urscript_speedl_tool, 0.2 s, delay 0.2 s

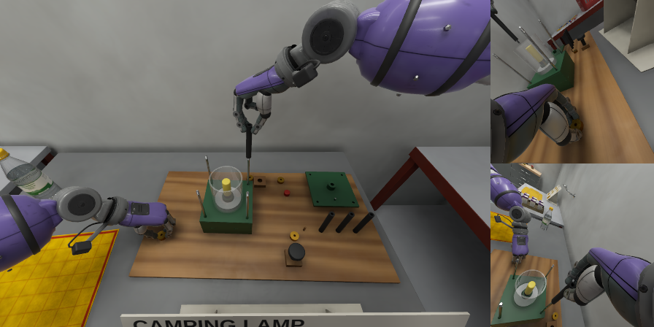R 10 260 356, -7 100 -2, -86 -5 50, 7, tips 15 35 124, 24 57 126, 6 56 125, -10 41 63. L -236 533 228, 0 100 0, -94 0 -34, 15, tips 15 -27 125, 24 -59 125, 7 -56 126, -10 -43 56. Base. Head 0 47. Camera 1288, 0 73 68, 100 0 0

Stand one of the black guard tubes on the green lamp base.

speedl(in_tool([-0.003, -0.001, 0.026, -0.01, -0.02, 0.35]), a=5) # right
rq_move(246) # right
set_thumb([0.000, 0.000, 0.000]) # right
set_index([0.000, 0.000, 0.000]) # right
set_middle([0.000, 0.000, 0.000]) # right
set_ring([0.000, 0.000, 0.000]) # right
speedl(in_tool([0.000, 0.000, 0.000, 0.00, 0.00, 0.00]), a=5) # left
rq_move(254) # left
set_thumb([0.000, 0.000, 0.000]) # left
set_index([0.000, 0.000, 0.000]) # left
set_middle([0.000, 0.000, 0.000]) # left
set_ring([0.000, 0.000, 0.000]) # left
set_base([0.000, 0.000, 0.00])
set_head([0.00, 0.00])
